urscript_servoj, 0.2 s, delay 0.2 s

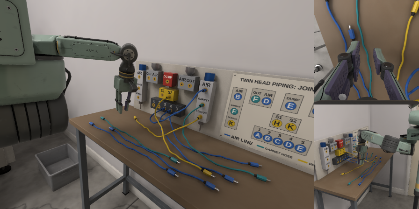R joints -86 108 78 125 -101 -94 -118, 590 171 122, 5 19 -98, 97 -23 1, 24. Torso joints 618. Base. Camera 166 -353 353, 76 58 -29, 63 -77 8
servoj([-1.4985, 1.8823, 1.3540, 2.1851, -1.7697, -1.6475, -2.0557])
rq_move(205)
set_torso([0.618])
set_base([0.000, 0.000, 0.0000])

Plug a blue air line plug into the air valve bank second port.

servoj([-1.5746, 1.8444, 1.4484, 2.2617, -1.7003, -1.6190, -2.2714])
